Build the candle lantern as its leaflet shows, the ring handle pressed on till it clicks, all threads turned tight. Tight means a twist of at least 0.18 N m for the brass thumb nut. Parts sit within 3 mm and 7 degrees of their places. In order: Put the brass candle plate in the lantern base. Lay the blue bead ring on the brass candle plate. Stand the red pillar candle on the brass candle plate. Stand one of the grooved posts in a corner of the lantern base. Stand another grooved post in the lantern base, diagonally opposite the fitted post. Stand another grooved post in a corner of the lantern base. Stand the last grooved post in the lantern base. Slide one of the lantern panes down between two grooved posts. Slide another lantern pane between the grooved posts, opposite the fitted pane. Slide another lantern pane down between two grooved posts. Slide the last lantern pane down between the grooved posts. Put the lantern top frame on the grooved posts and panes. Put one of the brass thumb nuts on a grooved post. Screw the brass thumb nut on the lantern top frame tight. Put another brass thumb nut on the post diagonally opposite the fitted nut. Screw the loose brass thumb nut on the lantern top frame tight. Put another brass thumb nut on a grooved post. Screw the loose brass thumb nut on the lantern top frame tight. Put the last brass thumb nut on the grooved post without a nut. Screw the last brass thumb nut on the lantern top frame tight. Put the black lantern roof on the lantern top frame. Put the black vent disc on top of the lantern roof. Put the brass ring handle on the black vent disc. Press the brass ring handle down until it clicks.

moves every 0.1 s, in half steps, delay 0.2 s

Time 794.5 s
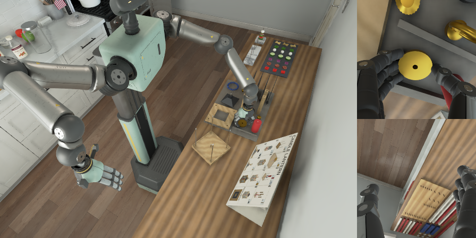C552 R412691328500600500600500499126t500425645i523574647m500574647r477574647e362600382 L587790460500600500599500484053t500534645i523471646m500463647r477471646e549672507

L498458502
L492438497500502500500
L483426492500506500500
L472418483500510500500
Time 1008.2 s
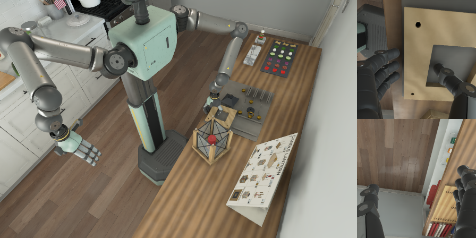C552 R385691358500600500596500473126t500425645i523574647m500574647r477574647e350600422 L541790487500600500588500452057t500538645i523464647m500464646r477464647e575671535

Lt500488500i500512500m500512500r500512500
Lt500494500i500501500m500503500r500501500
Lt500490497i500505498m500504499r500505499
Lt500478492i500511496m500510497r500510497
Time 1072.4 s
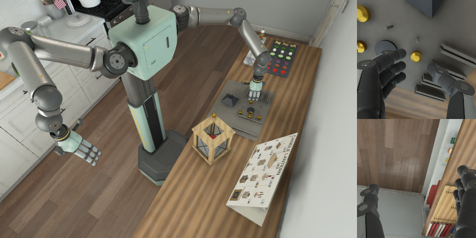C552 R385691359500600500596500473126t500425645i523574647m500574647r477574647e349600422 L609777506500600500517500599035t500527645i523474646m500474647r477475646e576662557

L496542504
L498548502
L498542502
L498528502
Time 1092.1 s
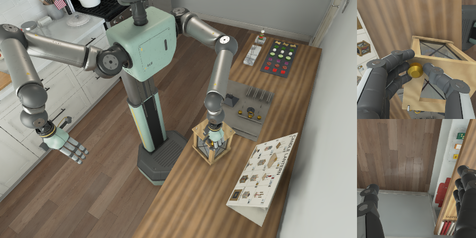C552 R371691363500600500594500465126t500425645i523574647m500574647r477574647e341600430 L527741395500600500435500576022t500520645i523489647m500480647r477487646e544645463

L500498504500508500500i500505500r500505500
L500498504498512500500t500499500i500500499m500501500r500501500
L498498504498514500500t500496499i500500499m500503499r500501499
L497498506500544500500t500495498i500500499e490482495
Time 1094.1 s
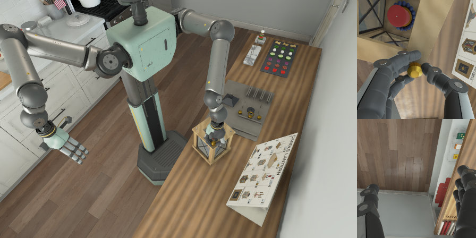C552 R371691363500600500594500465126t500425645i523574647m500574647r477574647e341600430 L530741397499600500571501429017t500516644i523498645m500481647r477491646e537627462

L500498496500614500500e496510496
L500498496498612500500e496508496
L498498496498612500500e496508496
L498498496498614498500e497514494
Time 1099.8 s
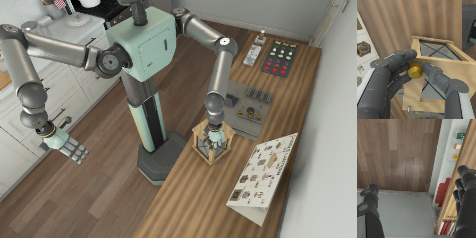C552 R371691363500600500594500465126t500425645i523574647m500574647r477574647e341600430 L527741395500600500435500576020t500519645i523492647m500481647r477487647e544647463

L499498506500528500500t500494498i500499499m500504499r500504499
L499498508500568500500t500495498m500504499e494478497
L499498510500604500500t500494498i500501500m500505499r500503499e494468499
L501496512500616500500t500493498e494472499
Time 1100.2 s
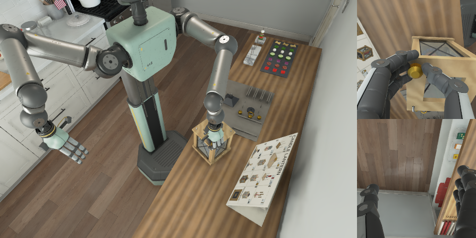C552 R371691363500600500594500465126t500425645i523574647m500574647r477574647e341600430 L527741395500600500445500584018t500517645i523494645m500482647r477488646e544644463

L503496512500616500500t500492497r500504499e494474499
L505498511500616500500t500491497i500502499m500506498e492472499
L507498509500618500500m500507497r500505498e486468497
L507496507500620498500e482466496
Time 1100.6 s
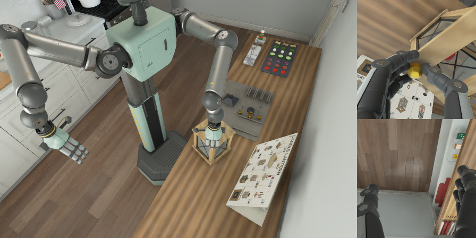C552 R371691363500600500594500465126t500425645i523574647m500574647r477574647e341600430 L527741397500600500522500597017t500516644i523495645m500482647r477488646e543638463

L508496505500618498500m500507498e480466496
L510496503500616500500e479470494
L510496501500618500500e477470493
L508496499500614500500e483484494
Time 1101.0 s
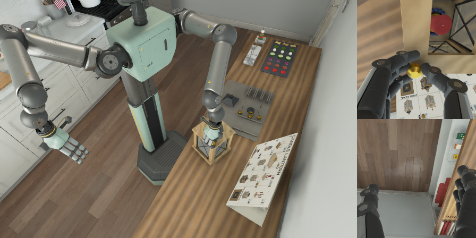C552 R371691363500600500594500465126t500425645i523574647m500574647r477574647e341600430 L528741398500600500589500545016t500516644i523496644m500482646r477488646e540631463

L508496499500614500500e488494495
L506498497498612500500e496504496
L504498496498612500500e500512496
L502496496500612498500e496510496
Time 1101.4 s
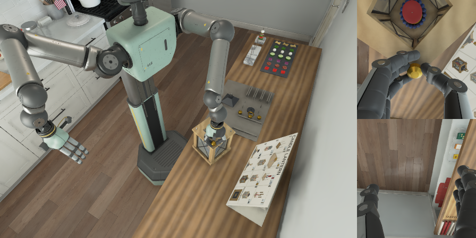C552 R371691363500600500594500465126t500425645i523574647m500574647r477574647e341600430 L530741398499600501593501462016t500515644i523496644m500481647r477488646e537627462

L503496494500612498500e494508495
L501498494500612500500e496510496
L499498494500614500500t500492497i500501500m500509497r500506498e495512493
L498498496498614500500e497512494
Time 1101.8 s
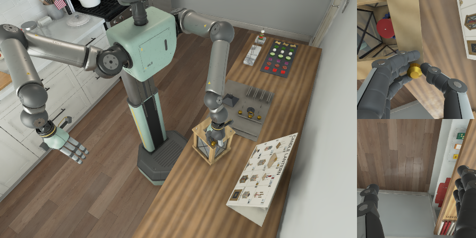C552 R371691363500600500594500465126t500425645i523574647m500574647r477574647e341600430 L531742396500600500525500403016t500515644i523496644m500481647r477488646e537629461

L496498496498612500500e500514496
L494498497500614498500e498516496
L494498499500616498500e496512496
L492498499500618500500e496510496
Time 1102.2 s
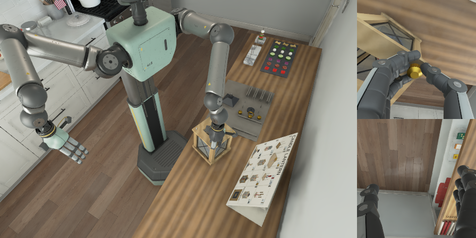C552 R371691363500600500594500465126t500425645i523574647m500574647r477574647e341600430 L530742394499600500453500412016t500515644i523497644m500482647r477488646e537630461

L492498501500620500500e496508496
L492498503500620500500e488494495
L493498505500616500500t500493497m500507498e479476494
L496496504498582500500t500497499m500503499r500502499
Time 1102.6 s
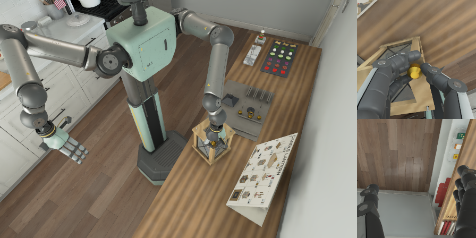C552 R371691363500600500594500465126t500425645i523574647m500574647r477574647e341600430 L528742394500600500402500478016t500515645i523497644m500482647r477488646e537632460

L498496504498538500500t500499500m500499500r500499500
L500498502500512500500t500500499i500499500
L500498502t500501500i500498500m500499500r500499500
Lm500499500r500498500
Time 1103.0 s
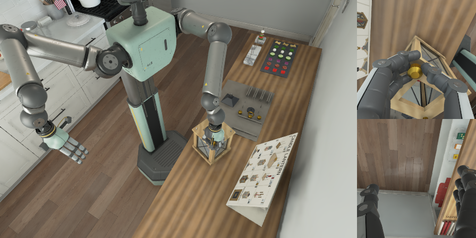C552 R371691363500600500594500465126t500425645i523574647m500574647r477574647e341600430 L527742394500600500407500537017t500517645i523497644m500482647r477488646e535628460

Lt500502500i500497500m500497500r500497500
Lt500506500i500492501m500494500r500492500
Lt500507500i500487502m500496500r500491500
Lt500504500i500486502m500498500r500492500
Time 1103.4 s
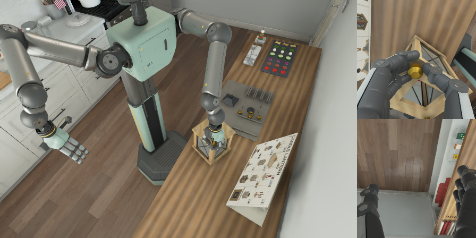C552 R371691363500600500594500465126t500425645i523574647m500574647r477574647e341600430 L527742394500600500407500538022t500519645i523495644m500479647r477485646e534628460

Lt500501500m500501500r500497500
L500498504500496500500m500502500r500500501
L502498504500482500500m500503500r500502500
L504498502500440500500i500499500m500502500
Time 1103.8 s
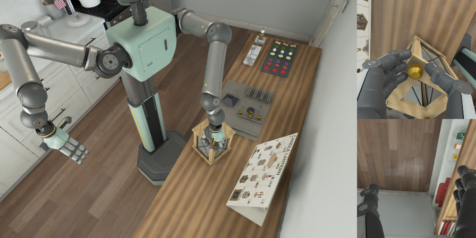C552 R371691363500600500594500465126t500425645i523574647m500574647r477574647e341600430 L527742394500600500407500538029t500523645i523482646m500476647r477477646e534628460

L508500501498402500500i500499500r500501500e526544505
L510500503498386502500e530554505
L509500507500380502500
L509498507500382500500
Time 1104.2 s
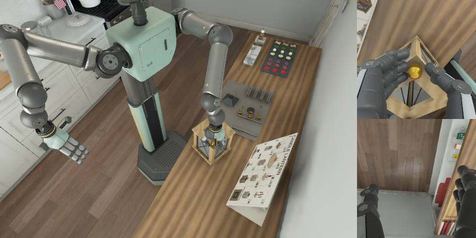C552 R371691363500600500594500465126t500425645i523574647m500574647r477574647e341600430 L528742393500600500401500488026t500523645i523479647m500479647r477479647e539635461

L507498509500386500500
L503496510500386500500e508520503
L503498512500380500500
L503500510500380500500
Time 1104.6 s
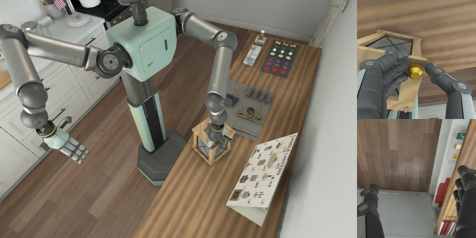C552 R371691363500600500594500465126t500425645i523574647m500574647r477574647e341600430 L530742394500600500437500423026t500523645i523479647m500479647r477479647e542640462

L501500512500382502500
L501498512500384500500e512520503
L499498512500384500500e504506502
L495498510500388500500e500494500
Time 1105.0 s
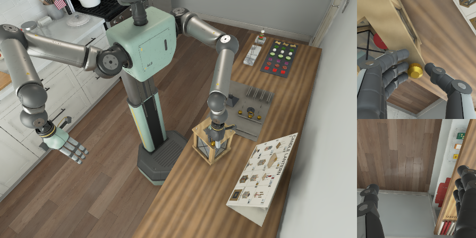C552 R371691363500600500594500465126t500425645i523574647m500574647r477574647e341600430 L531741396500600500531500405026t500523645i523479647m500479647r477479647e546646465

L493498507500388500500e500498498
L493496507500388500500e500498498
L493498507500384500500e498494498
L493500505500386500500e496498496
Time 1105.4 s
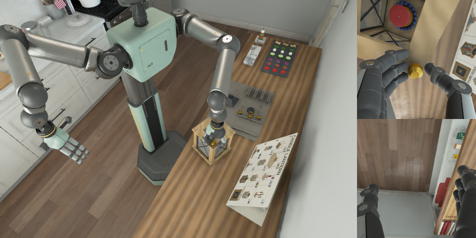C552 R371691363500600500594500465126t500425645i523574647m500574647r477574647e341600430 L530741397500600500592500460026t500523645i523479647m500479647r477479647e547646465

L494498503500388500500e496498496
L492498501500386502500e491494493
L492500501500384500500e493494493
L494498497498386500500e489500493
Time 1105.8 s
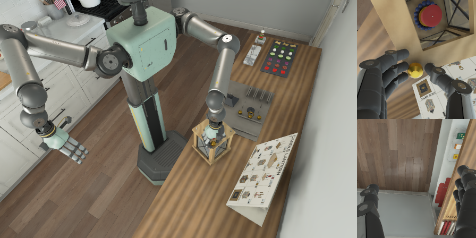C552 R371691363500600500594500465126t500425645i523574647m500574647r477574647e341600430 L528742398500600500591500542026t500523645i523479647m500479647r477479647e546645465

L494498497500382500500e493500493
L496496498500382502500t500496500i500503500m500504500r500504500e491496493
L498498496500380500500t500495500i500505500m500505500r500505500e489500491
L500500496500380500500t500495500m500505500r500505500e487506491
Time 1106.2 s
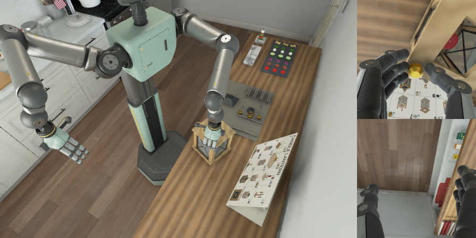C552 R371691363500600500594500465126t500425645i523574647m500574647r477574647e341601430 L527741397500600500538500593026t500523645i523479647m500479647r477479647e545644464

L500500496500380500500t500495500i500505500m500499500r500505500
L502498498498408500500t500497500i500505500r500505500
L502498502498454500500t500500499i500505500r500505500
Li500505500r500506500
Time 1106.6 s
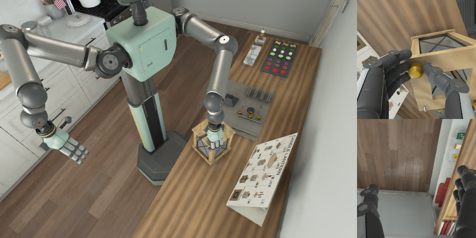C552 R371691363500600500594500465126t500425645i523574647m500574647r477574647e341600430 L527742395500600500452499588019t500519645i523484647m500482647r477484647e544646462

Li500505500r500501500
L500498504500500500500t500499500i500505500m500501500
L498498504500502500500t500499500i500505500
L498498504500508500500t500499500i500503500r500502499e492490495
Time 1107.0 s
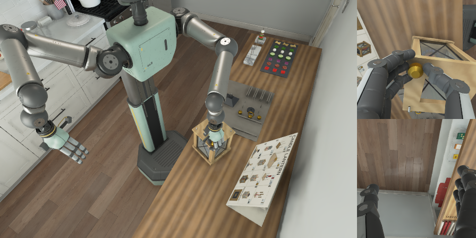C552 R371691363500600500594500465126t500425645i523574647m500574647r477574647e341600430 L527742395500600500435500576022t500520645i523490647m500480647r477488647e544648463

L500498504500512500500t500496499i500501499m500503499r500504499e492482495
L500498504500512500500t500493497i500502498m500505498r500506498
L499498506500534500500t500494498i500501499m500504499r500504499e490480495
L499498508500576500500t500494498m500504499r500504499
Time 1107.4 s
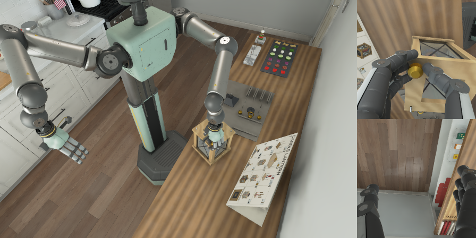C552 R371691363500600500594500465126t500425645i523574647m500574647r477574647e341601430 L527742395500600500439500579021t500519645i523494647m500480647r477488647e544645463

L499498510500608500500m500504499
L501496510500616500500t500494498i500501500r500503499
L503496510500618500500m500505499
L505498511500618500500t500493497i500502499m500505498r500504498
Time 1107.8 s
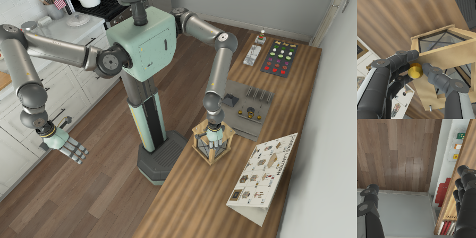C552 R371691363500600500594500465126t500425645i523574647m500574647r477574647e341600430 L527742396500600500495500600019t500518644i523494646m500481647r477490647e543639463

L505498509500618500500t500492497m500506498r500505498
L507496507500616500500
L508496505500616500500e480464496
L510496505498616500500e477464493
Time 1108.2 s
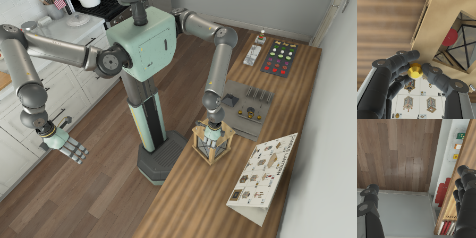C552 R371691363500600500594500465126t500425645i523574647m500574647r477574647e341600430 L528742397500600500574500568018t500517644i523496645m500481646r477490646e541633463

L510496503498618498500
L508496501500616498500e485488494
L508496499500612498500e491500493
L506498497500610500500e496506496
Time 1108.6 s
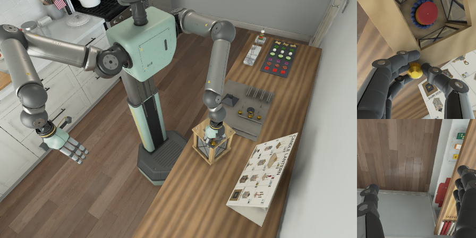C552 R371691363500600500594500465126t500425645i523574647m500574647r477574647e341600430 L529742398500600500599500487018t500517644i523496645m500481646r477490647e538627462

L506496497500612500500e498510496
L504496496500612498500e496510496
L502498496500612498500e494508495
L500498496500612500500e496510496
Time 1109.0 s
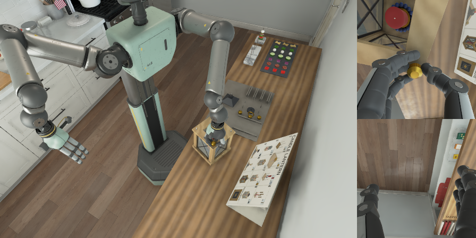C552 R371691363500600500594500465126t500425645i523574647m500574647r477574647e341600430 L530742396499600500558501418018t500516644i523496645m500481646r477489647e537628462

L500496496500612500500e498512496
L498496496498610500500e498512496
L496498496498612498500e498514496
L494498497500616498500e498516496
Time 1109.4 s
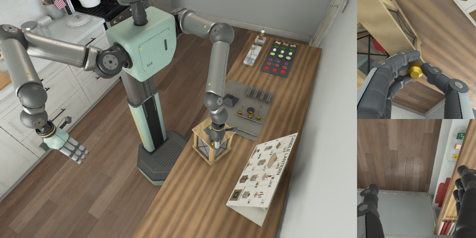C552 R371691363500600500594500465126t500425645i523574647m500574647r477574647e341600430 L530742395499600501489500401018t500516644i523496645m500481646r477489647e537629461

L494498497500618500500e495512493
L492498499500618500500e494506495
L492498501498618500500e496500498
L492498503498620500500e486488495
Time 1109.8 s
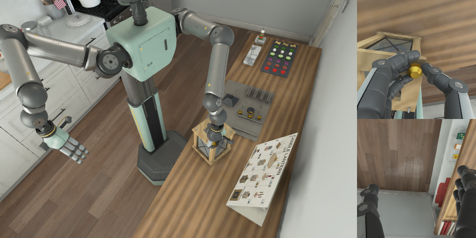C552 R371691363500600500594500465126t500425645i523574647m500574647r477574647e341600430 L529742394500600500412500452017t500516644i523496645m500481646r477490647e537632460

L492496503500612500500t500495498m500505499r500504498e479478494
L494496503500574500500t500498500m500501500r500501500
L498498504500534500500t500500499m500499500r500499500
Lt500501500i500499500
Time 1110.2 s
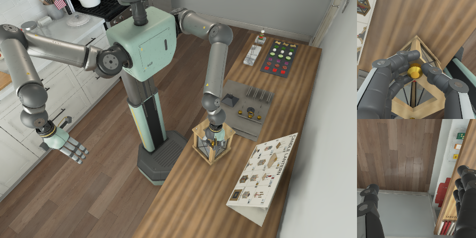C552 R371691363500600500594500465126t500425645i523574647m500574647r477574647e341600430 L528742394500600500403500524018t500517644i523496645m500481646r477490646e535629460

L498498502i500498500m500499500r500499500
Lt500501500m500498500r500498500
Lt500503500i500496500m500496500r500496500
Lt500506500i500492501m500495500r500492500
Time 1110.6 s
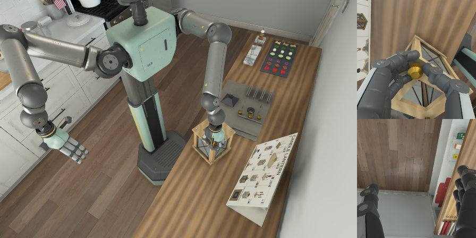C552 R371691363500600500594500465126t500425645i523574647m500574647r477574647e341600430 L528742394500600500407500538021t500519644i523495645m500480647r477488647e534628460

Lt500506500i500488501m500497500r500489499
L500498504t500503500i500488501m500499500r500490499
L500498504500498500500i500491501m500501500r500496500
L502498504500492500500t500499501m500502500r500500501
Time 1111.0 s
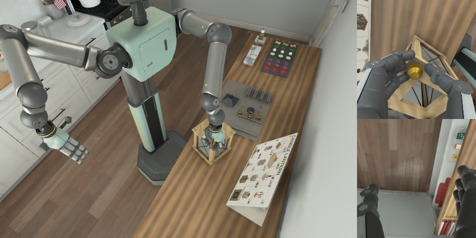C552 R371691363500600500594500465126t500425645i523574647m500574647r477574647e341600430 L527742394500600500407500538030t500523644i523487645m500476647r477480646e534628460

L504498504500462500500i500497501m500503500
L506498503498420500500t500499500r500502500
L508500503498394500500e528548505
L510500503500388502500
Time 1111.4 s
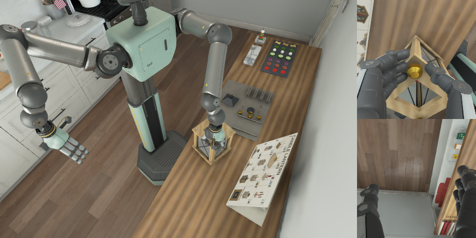C552 R371691363500600500594500465126t500425645i523574647m500574647r477574647e341600430 L528742394500600500402500518028t500523645i523480646m500478647r477478647e535629460

L509500507500388502500
L507498507500388500500
L505498509500388500500
L503498510500388500500e508520503
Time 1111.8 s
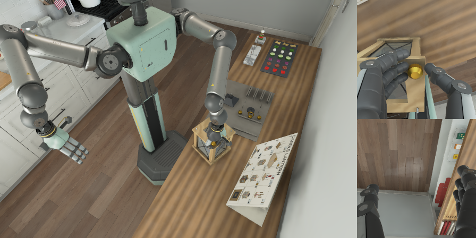C552 R371691363500600500594500465126t500425645i523574647m500574647r477574647e341601430 L530742394500600500420499439026t500523645i523479647m500479647r477479647e541638462

L503498510500388500500e508522503
L503498510500390500500e508520503
L503498512500386500500e504510502
L501498512500388500500e504498502
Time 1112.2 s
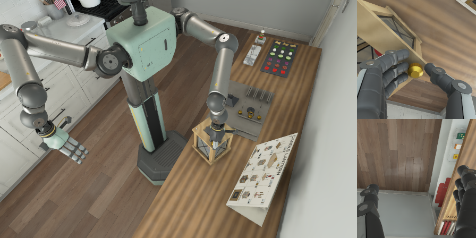C552 R371691363500600500594500465126t500425645i523574647m500574647r477574647e341600430 L530742395500600500491500400026t500523645i523479647m500479647r477479647e544643463

L497498512498386502500e504494504
Re505496494 L495498510498388500500e500496500
L493498509500388500500e498502498
L493496507500386502500e498502498
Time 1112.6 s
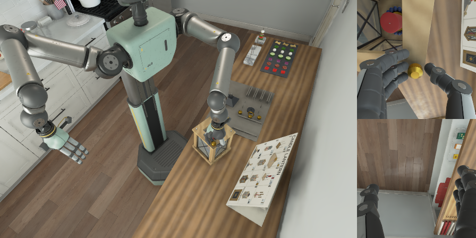C552 R371691363500600500594500465126t500425645i523574647m500574647r477574647e341601430 L530742397500600500568500427026t500523645i523479647m500479647r477479647e546643465

L493502507500390502500e496500498
L493500505500388500500e492498495
L491498505500386500500e494504495
L492496501500386502500e491502493
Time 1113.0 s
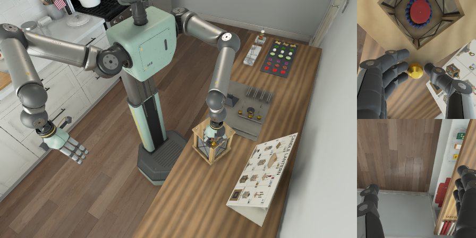C552 R371691363500600500594500465126t500425645i523574647m500574647r477574647e341600430 L529742398500600500600500501026t500523645i523479647m500479647r477479647e547643465

L492498501500386502500e491500493
L492498499500386500500e487502491
L494498497500386500500e487502491
L496498496498388500500i500501500m500501500e491502493
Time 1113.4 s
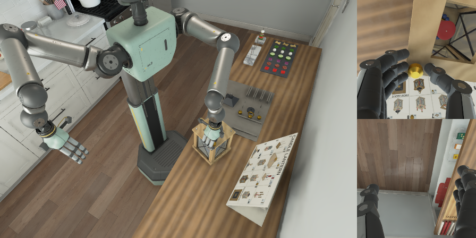C552 R371691363500600500594500465126t500425645i523574647m500574647r477574647e341600430 L527742397500600500566500575026t500523645i523479647m500479647r477479647e546643464

L498498496498388500500t500496500i500505500m500504500r500504500e491508493
L500498496500388500500m500505500r500505500e489506491
L500500496500388502500t500496500i500505500m500505500r500505500e493512493
L500498496498388502500t500496500i500505500m500501500r500505500
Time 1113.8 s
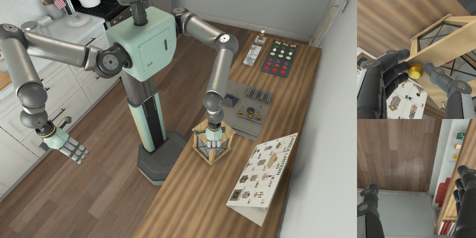C552 R371691363500600500594500465126t500425645i523574647m500574647r477574647e341600430 L527742395500600500478500597021t500521645i523482647m500481647r477481647e544644463

L502498500500420500500t500496500i500505500m500499500r500505500
L504498504500466500500t500496500i500505500r500505500
Lt500500501i500506500r500499500
Lt500501500i500506500
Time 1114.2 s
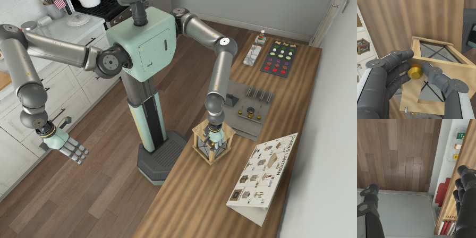C552 R371691363500600500594500465126t500425645i523574647m500574647r477574647e341600430 L527742394500600500428500570019t500517645i523488647m500481647r477485647e544647463

Li500506500
L500500504500506500500t500497499i500501499m500502499r500503499
L500498504500514500500t500490497i500503498m500506498r500506498
L500498504500518500500t500488496i500503498m500507498r500508498
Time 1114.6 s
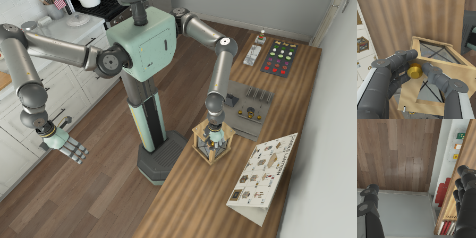C552 R371691363500600500594500465126t500425645i523574647m500574647r477574647e341600430 L527742394500600500429500570020t500518645i523493647m500480647r477484647e544647463

L500498504500520500500i500503498m500507498
L499498506500546500500t500487495i500503499m500509498r500507498e492482495
L499498510500582500500t500485493i500504498m500510497r500508497
L501498512498604498500t500484493m500511497
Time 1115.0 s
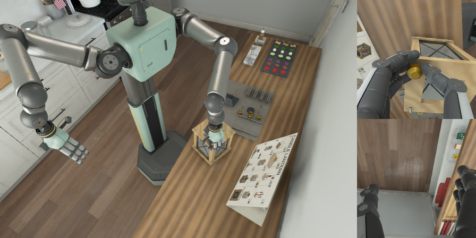C552 R371691363500600500594500465126t500425645i523574647m500574647r477574647e341600430 L527742395499600500441500581017t500516645i523496645m500481647r477487647e544647463

L503498512498612500500t500482492i500504498m500512496r500510496
L505496511500610500500t500481490i500504498m500513495r500511495e490468497
L505498509500612500500t500480490m500514495r500512495e485464494
L507496507500612498500
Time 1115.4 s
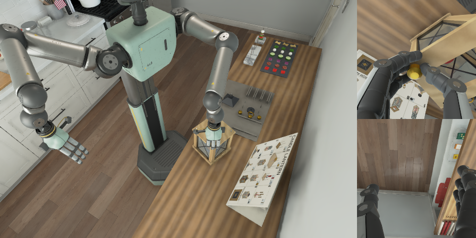C552 R371691363500600500594500465126t500425645i523574647m500574647r477574647e341600430 L527742397500600500523500597015t500514644i523501643m500481647r477486646e544639463

L507496507500612498500
L508496505500612500500
L508496503500610500500e488480497
L508496501500610498500e494496497
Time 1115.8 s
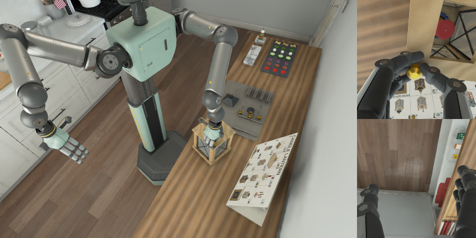C552 R371691363500600500594500465126t500425645i523574647m500574647r477574647e341600430 L528742398500600500587500549014t500514644i523502642m500482647r477487646e542632463

L508496501500612498500e498506498
L506496499500610500500e496508496
L506496497500610500500e494502495
L504496496500612498500e493506493
